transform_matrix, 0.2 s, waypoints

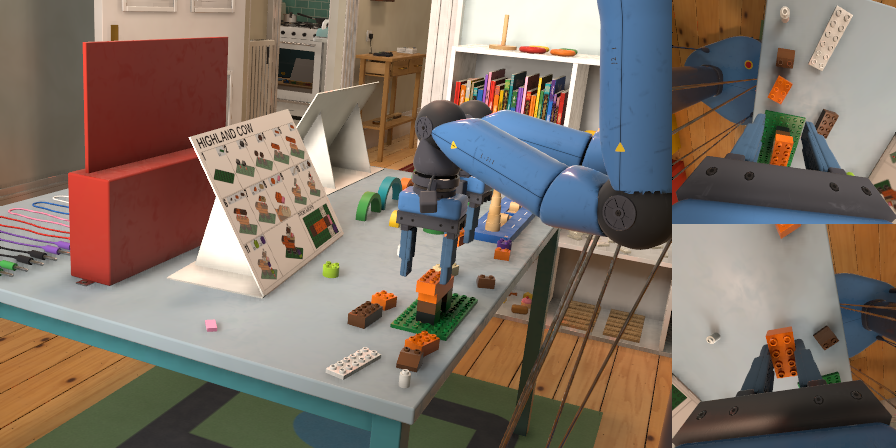R 361 -219 82, 1 -1 -100, -99 12 -1, 31. L 303 126 119, 0 -1 -100, 100 7 0, 52. Base. Camera -66 1207 520, 42 -86 -29, -89 -46 7
right matrix: -0.124 -0.992 0.005 0.361 -0.992 0.124 -0.012 -0.219 0.011 -0.007 -1.000 0.082; gripper: 0.031
left matrix: -0.068 0.998 -0.001 0.303 0.998 0.068 -0.006 0.126 -0.006 -0.002 -1.000 0.119; gripper: 0.052
base: 0.000 0.000 0.000

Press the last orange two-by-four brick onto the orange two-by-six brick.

right matrix: -0.080 -0.997 -0.001 0.349 -0.997 0.080 -0.001 -0.160 0.001 0.001 -1.000 0.100; gripper: 0.000
left matrix: -0.085 0.996 0.001 0.292 0.996 0.085 0.002 0.182 0.002 0.001 -1.000 0.099
